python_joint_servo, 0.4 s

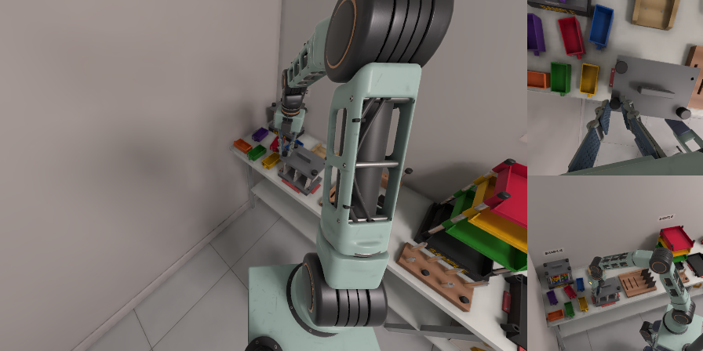R joints 3 29 6 97 -4 54 -153, 538 8 136, 1 -1 -100, -39 -92 0, 22. Torso joints 339. Base. Camera -4 131 647, 63 -3 -78, -6 -100 0
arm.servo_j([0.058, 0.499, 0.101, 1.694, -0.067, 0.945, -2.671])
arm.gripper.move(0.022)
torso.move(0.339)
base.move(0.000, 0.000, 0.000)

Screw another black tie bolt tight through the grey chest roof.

arm.servo_j([-0.059, 0.496, -0.047, 1.697, 0.014, 0.940, -2.005])
arm.gripper.move(0.000)
